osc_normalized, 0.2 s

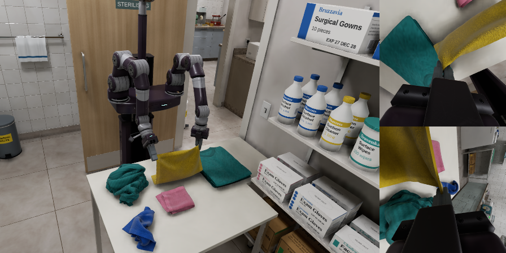R 495 -144 994, 77 0 -63, 63 0 77, 4. L 492 131 993, 5 0 -100, -71 -71 -3, 7. Base. Camera 1498 -624 1815, -73 49 -48, 51 86 10

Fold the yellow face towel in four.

[-0.148, -0.008, 0.134, -0.001, -0.041, 0.001, 1.00, -0.157, -0.002, 0.127, -0.003, 0.017, -0.001, 0.87, 0.000, 0.000, 0.000]
